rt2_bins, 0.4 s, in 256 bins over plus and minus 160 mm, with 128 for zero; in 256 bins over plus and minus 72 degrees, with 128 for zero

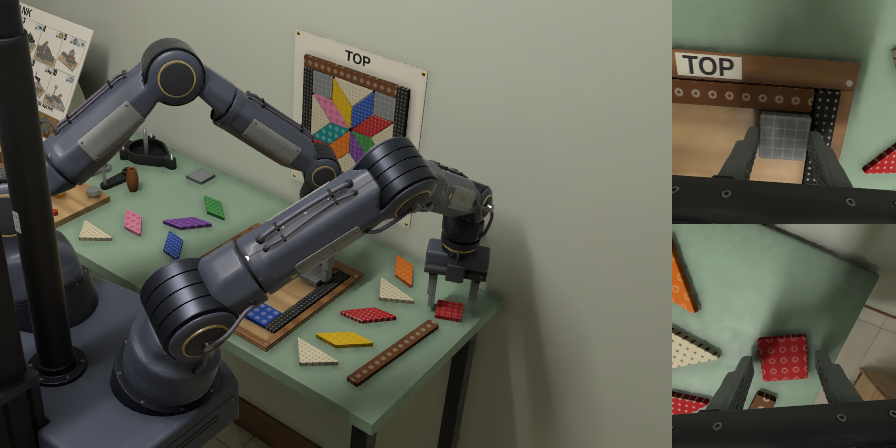R 581 -346 25, 1 0 -100, 43 -90 0, 61. L 488 -96 33, 0 0 -100, -1 -100 0, 48. Camera -583 -902 991, 69 49 -54, 61 -79 5

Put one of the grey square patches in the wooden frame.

0 128 128 124 128 128 128 113 129 127 125 128 128 128 154
